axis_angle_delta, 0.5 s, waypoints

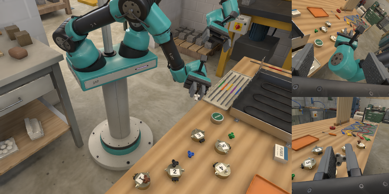R 656 68 956, 74 -67 9, -67 -69 27, 21. L 510 293 1043, 73 -66 -20, -56 -73 39, 94. Camera 1074 -411 1444, -66 40 -64, 52 85 0

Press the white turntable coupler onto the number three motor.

right position: 3.3 -1.6 -3.4; rotation: 0.70 0.11 -0.70 45.6; gripper: 0.0
left position: 0.0 0.0 0.0
